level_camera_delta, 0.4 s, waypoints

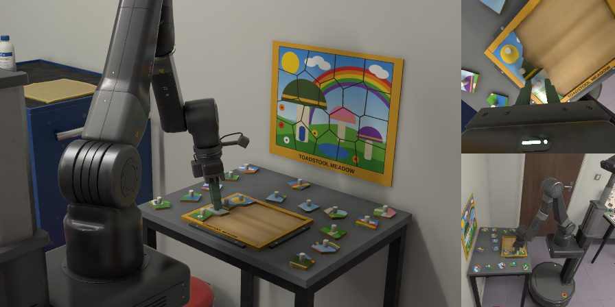R -29 619 1451, 14 99 2, 18 0 -98, 27. Base. Camera 1454, 0 32 95, 100 -1 0

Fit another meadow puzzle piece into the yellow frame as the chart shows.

R524479467500491503500 B500500500
